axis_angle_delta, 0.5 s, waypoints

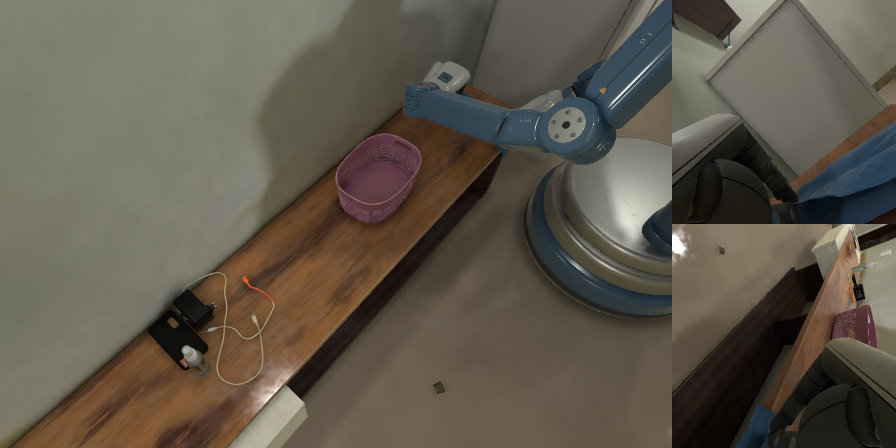R 287 388 38, 54 4 -84, -27 95 -13, 0, tips 17 54 177, 24 71 178, 9 64 88, -15 62 79, -31 59 72. L 509 439 47, 29 -43 -86, -32 80 -51, 0, tips 20 -56 177, 25 -74 179, 9 -64 89, -14 -61 80, -31 -60 72. Camera -334 1273 1038, 49 -24 -84, -45 -89 -1

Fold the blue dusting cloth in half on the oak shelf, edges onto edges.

right position: 0.1 0.2 -0.8; rotation: 0.85 -0.52 0.01 0.2; thumb: 0.5 1.3 -0.4; index: 0.2 -1.3 -0.4; middle: 0.0 0.0 0.0; ring: 0.0 0.0 0.0; little: 0.0 0.0 0.0
left position: 0.0 0.4 -0.8; rotation: -0.96 -0.30 -0.01 1.1; thumb: 0.4 -2.7 -1.0; index: 0.3 2.8 -1.2; middle: 0.0 0.0 0.0; ring: 0.0 0.0 0.0; little: 0.1 0.0 0.0
